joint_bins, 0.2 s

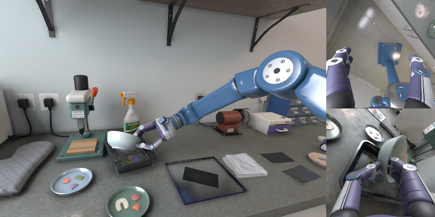R joints 123 32 67 59 -56 -70, 730 -313 79, 56 69 -46, 77 -23 59, 0, tips 0 -7 144, 12 11 146, -12 9 145. L joints 161 0 73 0 -88 90, 548 225 310, 0 0 -100, 0 -100 0, 126, tips 0 75 145, 12 -74 147, -12 -74 147. Torso joints 685. Camera 364 84 380, 53 -80 -29, -82 -56 5

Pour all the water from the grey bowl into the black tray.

122 128 123 137 119 136 0 128 128 128 128 128 128 128 128 128 128 128 127 128 128 128 255 128 128 128 128 128 128 128 128 128 128
